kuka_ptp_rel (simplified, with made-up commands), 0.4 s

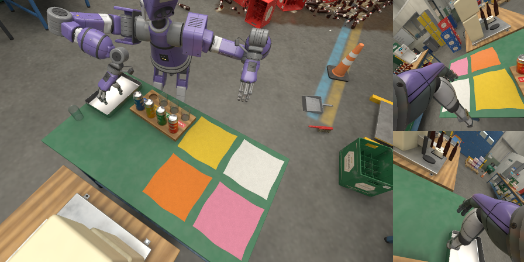R joints 145 43 -115 134 -107 94 -55, 429 -164 196, 0 0 -100, 80 -60 0, 75, tips 15 2 125, 23 92 125, 6 92 126, -10 40 66. L joints 17 77 57 112 86 -104 12, 358 459 338, 0 0 -100, -100 0 0, 96, tips 15 12 123, 21 -106 124, 4 -106 125, -13 -107 122. Torso joints 441. Base. Camera 1061 329 1035, -53 -4 -85, -18 98 6

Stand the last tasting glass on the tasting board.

R: PTP_REL {A1 2.07, A2 16.11, A3 -6.07, A4 -0.86, A5 -8.39, A6 -5.63, A7 -16.18}
R: GRIP(75.4)
L: PTP_REL {A1 0.07, A2 0.11, A3 0.08, A4 -0.09, A5 0.08, A6 -0.04, A7 0.00}
